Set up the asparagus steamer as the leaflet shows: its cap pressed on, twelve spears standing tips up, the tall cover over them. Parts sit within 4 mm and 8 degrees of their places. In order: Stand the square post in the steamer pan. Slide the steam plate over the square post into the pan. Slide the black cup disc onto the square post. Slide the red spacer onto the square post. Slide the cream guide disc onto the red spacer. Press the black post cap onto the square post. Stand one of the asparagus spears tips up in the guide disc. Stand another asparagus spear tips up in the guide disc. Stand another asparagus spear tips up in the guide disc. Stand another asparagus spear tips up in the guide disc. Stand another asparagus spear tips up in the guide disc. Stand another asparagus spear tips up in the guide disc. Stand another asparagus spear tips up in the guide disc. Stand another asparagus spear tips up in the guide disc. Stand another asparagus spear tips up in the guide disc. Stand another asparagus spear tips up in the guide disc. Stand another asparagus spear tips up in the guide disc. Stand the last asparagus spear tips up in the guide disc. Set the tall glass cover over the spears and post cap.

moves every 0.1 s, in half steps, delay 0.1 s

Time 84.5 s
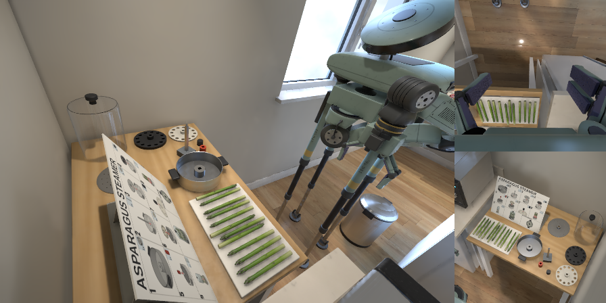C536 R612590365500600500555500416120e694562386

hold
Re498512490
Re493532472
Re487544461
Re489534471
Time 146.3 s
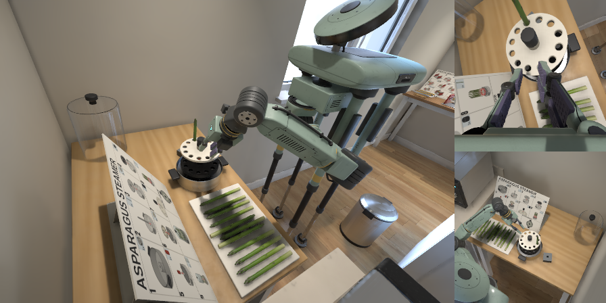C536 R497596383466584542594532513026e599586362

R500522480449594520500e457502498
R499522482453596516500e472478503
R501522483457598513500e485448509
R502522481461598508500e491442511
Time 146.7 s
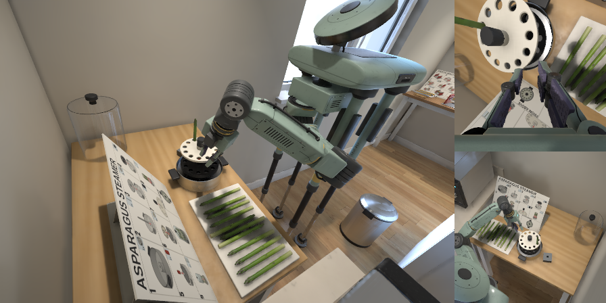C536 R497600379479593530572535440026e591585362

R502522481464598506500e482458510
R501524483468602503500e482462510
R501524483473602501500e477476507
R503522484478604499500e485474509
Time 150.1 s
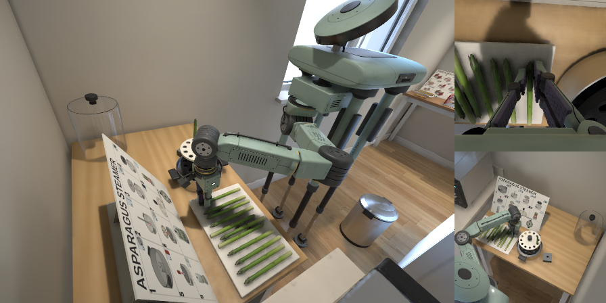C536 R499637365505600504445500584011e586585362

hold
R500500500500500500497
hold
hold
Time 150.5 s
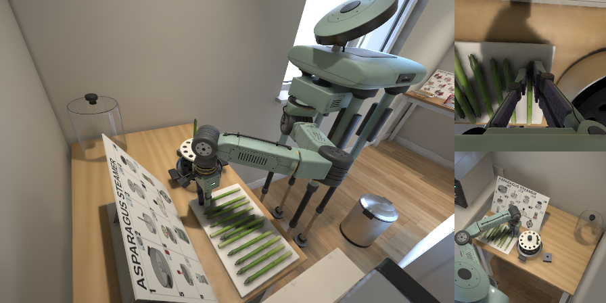C536 R499637365505600503445500584010e586585362

R500474500e498482504
R500444500500498500500e497464507
R502410501500490500500e495450511
R503392503500478500500e496444514
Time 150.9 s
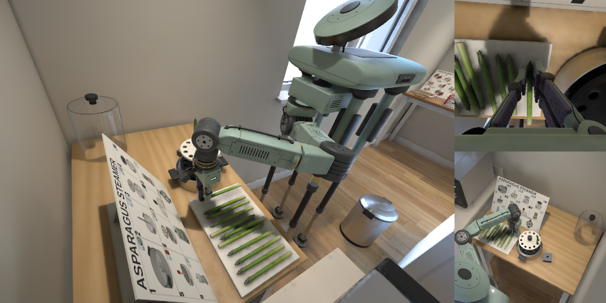C536 R499629365505600504444500583010e585581363

R504386506500456500500e499438517
R505398509502436501500e502440519
R503410508507420503500e509446519
R503418508514410504500e516454518
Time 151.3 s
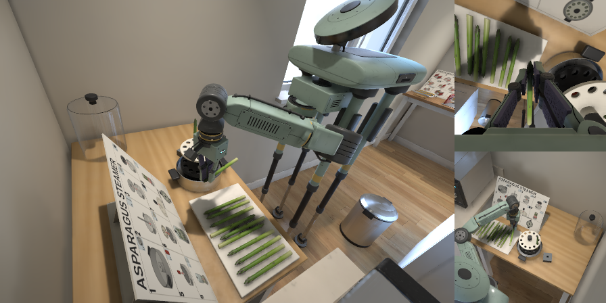C536 R499606366502600506418499558010e585569366

R502426510518408504500e519462515
R499430513522408506500e524466515
R498434514527406504500e523482508
R498438514532410502500e520500500
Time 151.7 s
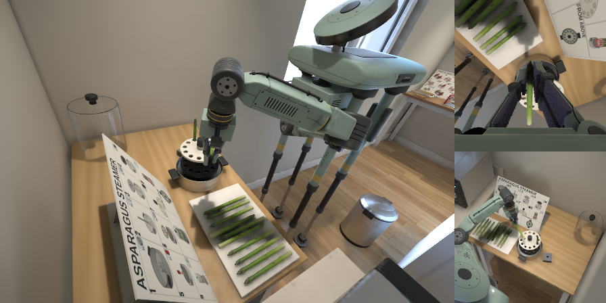C536 R500590369491598517401492494010e590560370

R495436515538412500500e518510495
R496436518541414497500e514514493
R495436520545414494500e510520492
R494438522549416489500e509522491
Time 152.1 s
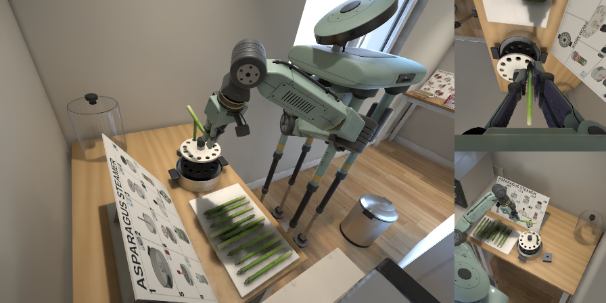C536 R499577372475591532425503434010e593561369

R492440523552418487500e506518492
R490440526557420482500e506520492
R489440528560424479500e501528489
R487444529563430478500e497530488
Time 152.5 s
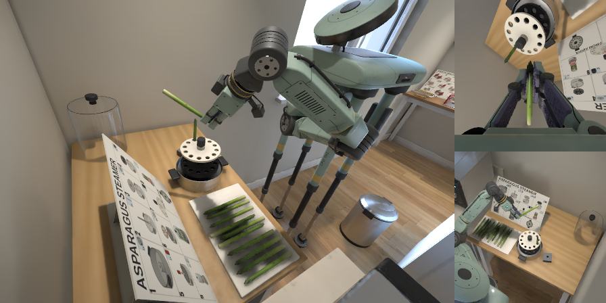C536 R497564377460579546475539411010e595564368

R484448530565432475500e500528491
R484448535568436472500e500530491
R482452538571440471500e497536488
R480458539574444468500e495542487
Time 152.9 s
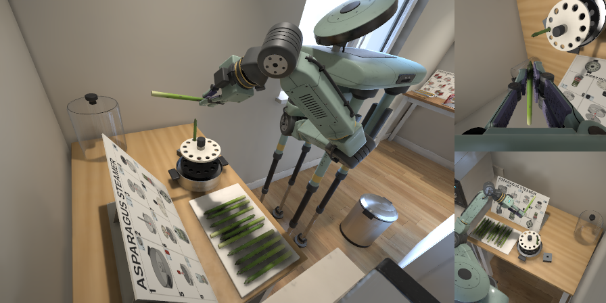C536 R494553384448563558524576440010e594570366

R477464540578448463500e497544488
R475470544579454462500e491550487
R475480546582458461500e489560486
R472494547585462458500e492568488
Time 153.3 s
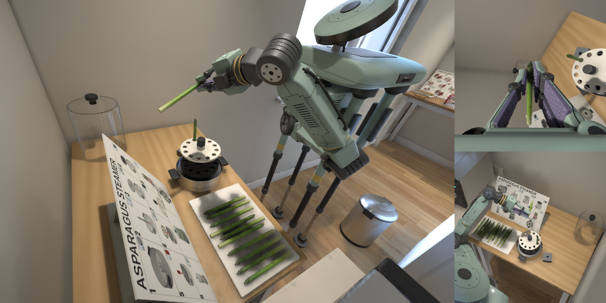C536 R489545393439542567558582501010e593578363

R473508545585468458500e502570490
R474522543586474456500e502582492
R476542537581480458500e507582494
R476564533576486460500e520580500
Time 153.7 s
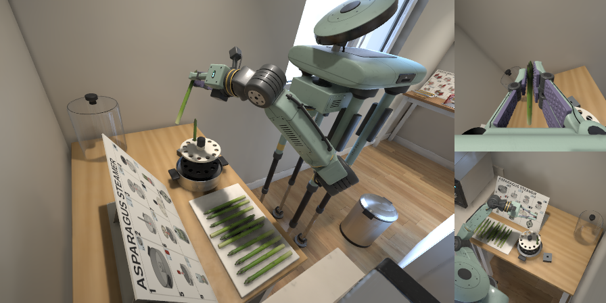C536 R483548403433519571572541556010e593593361

R482584525560490466500e527572504
R487594518543494474500e530570507
R493586510523498484500e521560507
R498560504507500494500e515540507
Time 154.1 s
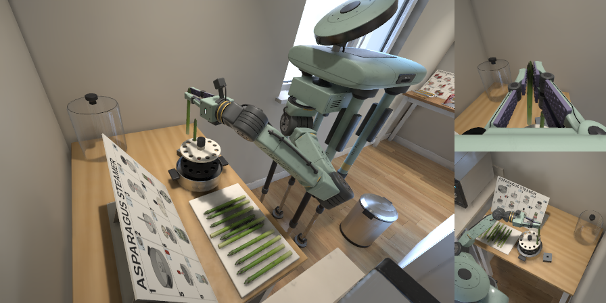C536 R479565408431506572572499569010e597609361

R500534500
R500514500
R500502500
hold
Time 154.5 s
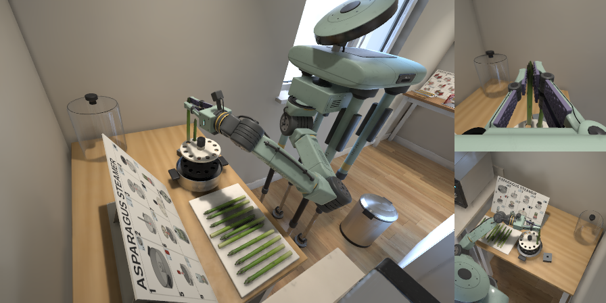C536 R479572408431506572572498569010e599615362

hold
hold
R499512497
R501526494
R501544494
